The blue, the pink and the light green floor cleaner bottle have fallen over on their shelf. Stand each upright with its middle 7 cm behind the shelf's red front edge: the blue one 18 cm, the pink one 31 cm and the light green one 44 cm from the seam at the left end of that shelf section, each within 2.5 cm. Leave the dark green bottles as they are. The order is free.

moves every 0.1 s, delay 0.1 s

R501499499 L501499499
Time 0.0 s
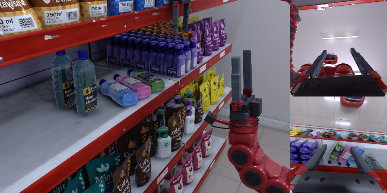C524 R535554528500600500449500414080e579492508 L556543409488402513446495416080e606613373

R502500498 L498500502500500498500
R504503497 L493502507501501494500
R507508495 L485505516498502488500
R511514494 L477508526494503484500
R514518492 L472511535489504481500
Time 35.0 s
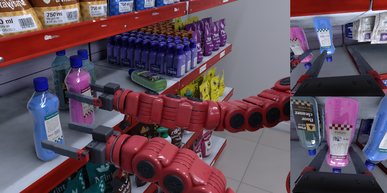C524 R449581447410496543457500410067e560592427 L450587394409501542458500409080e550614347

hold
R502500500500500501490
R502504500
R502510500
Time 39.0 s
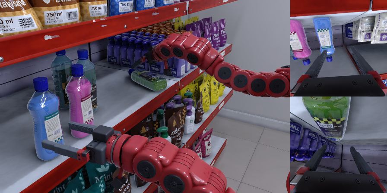C524 R496597557456556570416501446080e569576489 L450587394409501542458500409080e550614347

R497507514495500498500
hold
hold
hold
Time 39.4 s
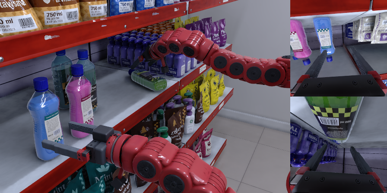C524 R496598561457560568415500447080e569571494 L450587394409501542458500409080e550614347

R500500499
hold
R501500501499499500500
R501500503498497499500
R501505506496496498500
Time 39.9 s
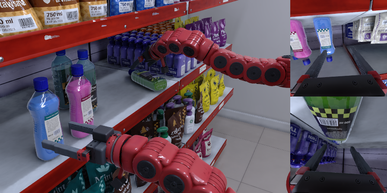C524 R495599561457561567416500446080e569571495 L450587393409501542458500409080e550614347

R500513508495495497500
R500519508494495497500
R500521506495497497500
R502521503496498497500
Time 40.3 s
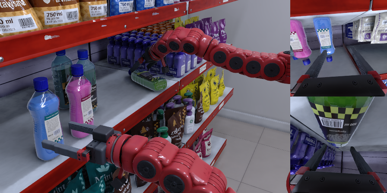C524 R495604563456565561419500442080e570568499 L450587394409501542458500409080e550614347

R501514501497499498500
R501509499
hold
R501502500
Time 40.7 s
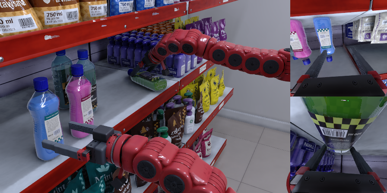C524 R495608564457568559419500441080e570566501 L450587393409501542458500409080e550614347

hold
R501501501500500500490
R501501501500500500490
R501501501500500500490
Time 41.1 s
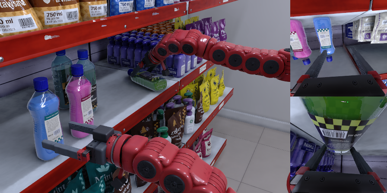C524 R495609564457568559419500441079e570567501 L450587393409501542458500409080e550614347

R501501500499500500490
R501501500499500500490
R501501500499500500490
hold
